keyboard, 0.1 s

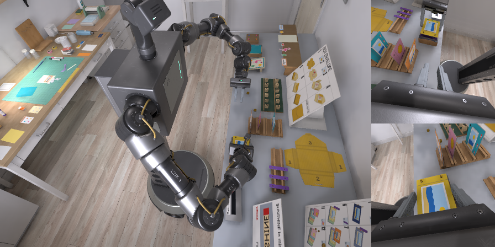R 176 951 575, 17 64 75, 98 0 -22, 85. L 197 883 828, -17 64 -75, -97 0 22, 22. Base. Camera 1018, -9 79 61, 99 12 0

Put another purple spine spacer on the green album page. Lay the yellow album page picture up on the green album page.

R> f5 s1 x5
